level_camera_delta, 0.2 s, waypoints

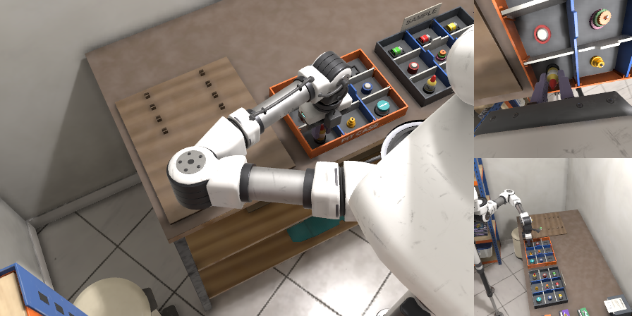R 149 1041 665, 0 100 0, 90 0 44, 21. Base. Camera 1085, -5 87 50, 100 5 0

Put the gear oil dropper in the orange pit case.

R499507501500500500497 B500500500
